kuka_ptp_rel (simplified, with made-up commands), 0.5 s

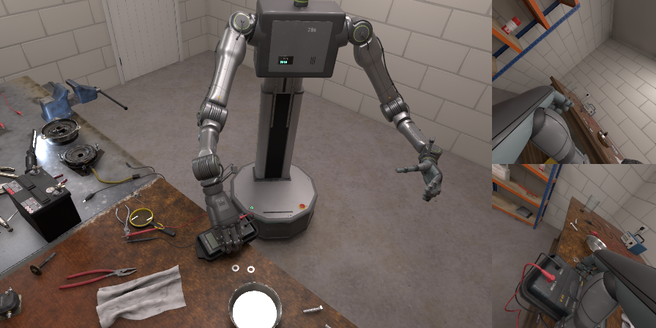R joints 51 23 49 -141 69 150, 861 -323 923, 0 0 -100, 88 47 0, 100, tips 18 -1 148, 25 116 149, 5 116 150, -15 115 145, -32 110 128. L joints 11 35 79 130 -37 -9, 689 379 986, 34 -94 -1, -93 -34 -11, 114, tips 18 13 147, 25 -124 148, 5 -124 149, -15 -125 145, -33 -123 122. Torso joints 802. Camera 1544 -342 1843, -74 7 -66, 6 100 4

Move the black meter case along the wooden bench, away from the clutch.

R: PTP_REL {A1 -0.06, A2 -0.46, A3 -2.44, A4 0.21, A5 -2.13, A6 -1.44}
R: GRIP(85.0)
R: SET_thumb({thumb_x -1.5, thumb_y 0.0, thumb_z 0.0})
